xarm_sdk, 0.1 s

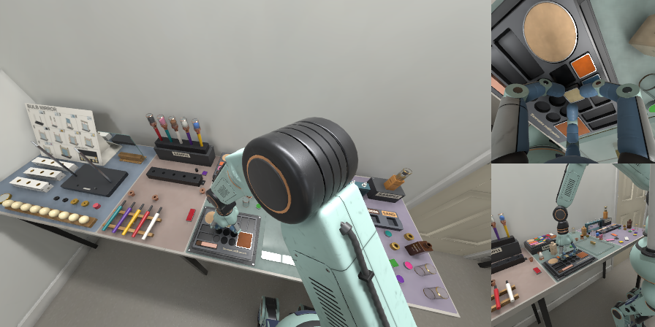R 294 345 19, 0 0 -100, 50 -87 0, 27, tips 0 -22 133, 18 9 132, -20 10 132. Base. Camera 49 224 713, 65 12 -75, 18 -98 0
arm.set_servo_cartesian([293.8, 345.5, 19.4, -179.9, 0.2, 29.9])
arm.set_gripper_position(160)
arm.move_thumb(0.0, -22.3, 132.7)
arm.move_index(17.6, 9.2, 132.1)
arm.move_middle(-19.6, 10.1, 132.4)
base.move(0.0, 0.0, 0.0)

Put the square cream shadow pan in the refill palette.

arm.set_servo_cartesian([293.8, 345.5, 20.4, -179.9, 0.2, 29.9])
arm.set_gripper_position(164)
arm.move_thumb(0.0, -23.3, 132.7)
arm.move_index(18.6, 10.2, 132.1)
arm.move_middle(-20.6, 11.1, 132.4)
base.move(-0.2, -0.1, 0.0)
